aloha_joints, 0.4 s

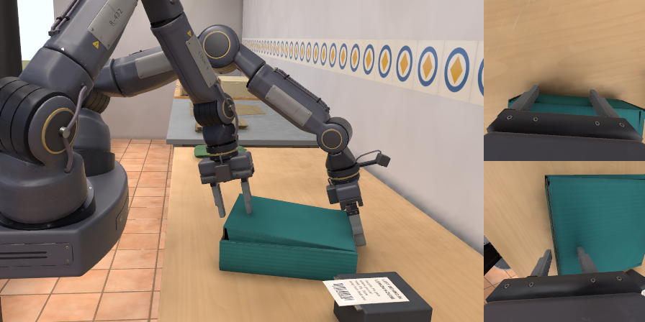R joints -59 60 -26 106 -9 24 -24, 409 41 94, 22 -6 -97, 93 -27 23, 50. L joints -17 77 -5 52 -21 40 12, 681 3 54, 29 -9 -95, -28 -96 0, 100. Torso joints 580. Base. Camera 274 -937 458, 14 96 -25, 99 -14 3
[-0.297, 1.347, -0.089, 0.905, -0.369, 0.700, 0.206, 0.91, -1.022, 1.042, -0.453, 1.844, -0.158, 0.427, -0.419, 0.45, 0.580, 0.000, 0.000, 0.000]

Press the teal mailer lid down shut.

[-0.297, 1.346, -0.089, 0.906, -0.369, 0.700, 0.207, 0.91, -0.832, 1.017, -0.313, 1.760, -0.120, 0.568, -0.549, 0.45, 0.580, 0.000, 0.000, 0.000]
